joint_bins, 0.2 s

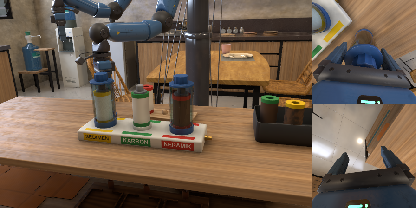R joints -7 35 79 0 -114 7, 620 -150 294, 0 0 -100, 0 100 0, 94. L joints 19 19 74 0 -92 163, 526 369 116, 0 0 -100, 4 -100 0, 94. Torso joints 830. Base. Camera 732 1419 409, -35 -88 -32, -92 39 -4

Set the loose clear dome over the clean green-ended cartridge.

128 128 128 128 128 128 255 128 129 126 129 127 126 146 128 128 128 128
